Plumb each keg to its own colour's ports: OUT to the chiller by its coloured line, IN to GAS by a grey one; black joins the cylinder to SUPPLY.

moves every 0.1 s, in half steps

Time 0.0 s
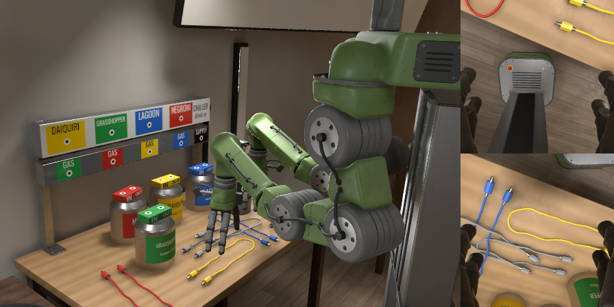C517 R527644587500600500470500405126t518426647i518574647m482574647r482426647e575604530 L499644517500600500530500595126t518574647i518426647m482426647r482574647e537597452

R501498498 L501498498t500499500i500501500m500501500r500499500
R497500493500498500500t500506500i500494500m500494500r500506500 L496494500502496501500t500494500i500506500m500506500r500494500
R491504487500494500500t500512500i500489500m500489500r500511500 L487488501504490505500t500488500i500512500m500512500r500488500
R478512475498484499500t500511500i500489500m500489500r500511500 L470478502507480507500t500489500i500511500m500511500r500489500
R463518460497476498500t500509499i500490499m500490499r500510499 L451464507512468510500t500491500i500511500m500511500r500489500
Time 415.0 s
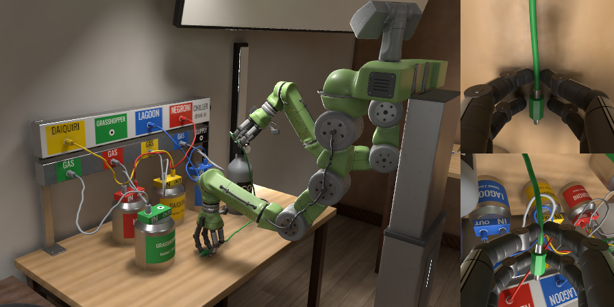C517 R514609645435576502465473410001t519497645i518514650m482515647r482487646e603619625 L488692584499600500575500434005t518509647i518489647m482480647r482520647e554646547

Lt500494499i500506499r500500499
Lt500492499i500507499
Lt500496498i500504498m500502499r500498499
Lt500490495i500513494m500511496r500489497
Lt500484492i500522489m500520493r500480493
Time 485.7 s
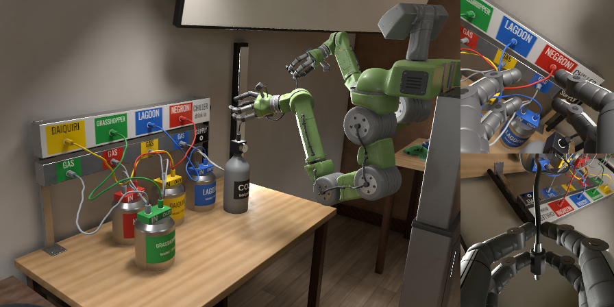C517 R576551734419557483479445419003t518492647i518511648m482514645r482486646e645564688 L509574635416519550537453580035t519525646i518475647m482475647r482525647e588627570

hold
L500500496
R501498494
L500502493
hold
hold
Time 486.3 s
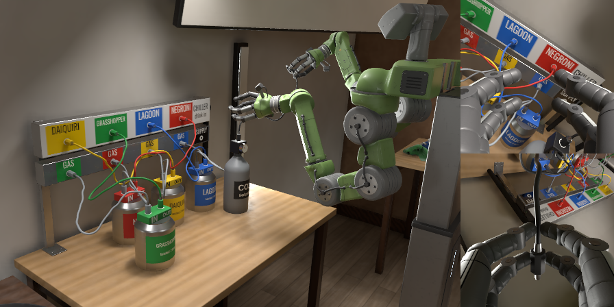C517 R576551734419557483479445419003t518492647i518511648m482514645r482486646e645564688 L509575634415519550537453580035t519525646i518475647m482475647r482525647e588627569

hold
B503501502
B510505508
B521510516
R490500496 B532516524
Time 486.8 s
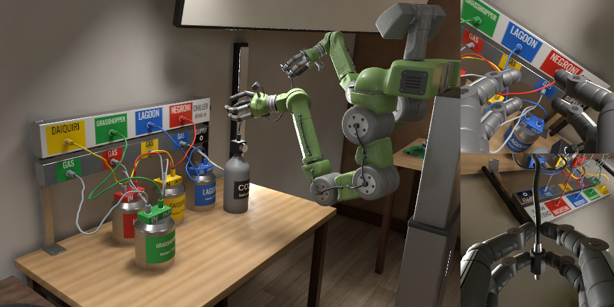C517 R567550733420556480482445418003t518492647i518511648m482514645r482486646e638564689 L503574631414518547535453581035t519525646i518475647m482475647r482525647e583627569

B541520530
B546523534
B548523536
B547523536
R512494496500500500500 B542521532
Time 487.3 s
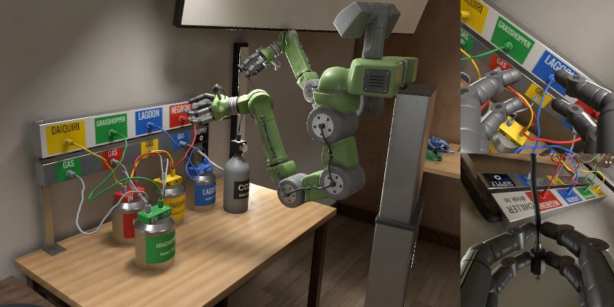C517 R518551726423557470492445417003t518492647i518511648m482514645r482486646e598564691 L467575617409519536524453585035t519525646i518475647m482475647r482525647e559627565

B535517526
R508494498501500503500 L509494501 B496498500
B494498496
L502500504 B492497493
hold
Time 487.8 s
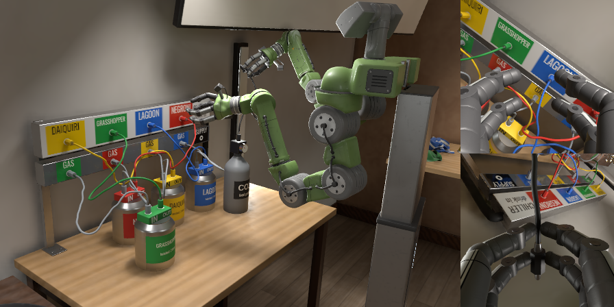C517 R524551727422556472491445417003t518492647i518511648m482514645r482486646e598565691 L471575618409519537525453585035t519525646i518475647m482475647r482525647e559627565

hold
hold
hold
hold
hold
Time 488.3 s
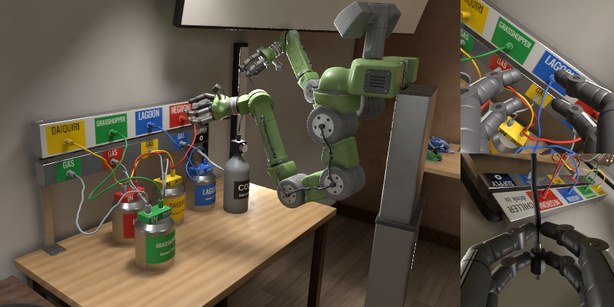C517 R523551727423557472490445417003t518492647i518511648m482514645r482486646e598565691 L470575618409519537525453585035t519525646i518475647m482475647r482525647e558627565

hold
hold
hold
hold
hold
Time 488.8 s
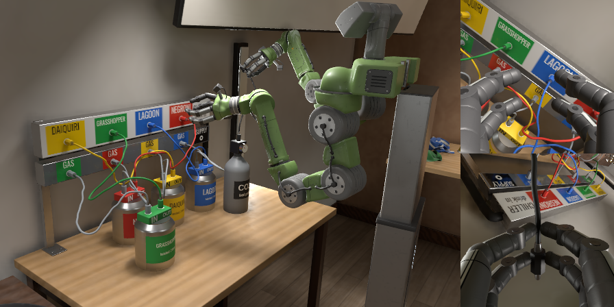C517 R523551727422557472490445417003t518492647i518511648m482514645r482486646e598565691 L470575618409519537525453585035t519525646i518475647m482475647r482525647e558627565

hold
hold
hold
hold
hold
hold
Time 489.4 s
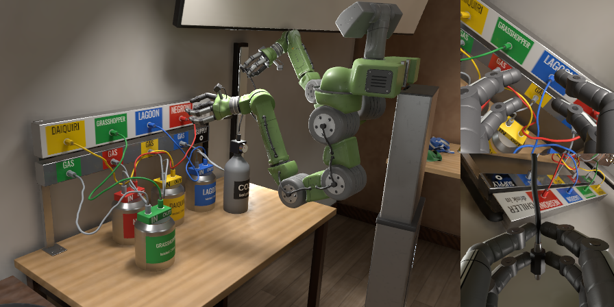C517 R524551727422556472490445417003t518492647i518511648m482514645r482486646e598565691 L471575618409519537525453585035t519525646i518475647m482475647r482525647e558627565

R507508493
R515522491
R526546493
R536564499498502499500
R547576523494508499500
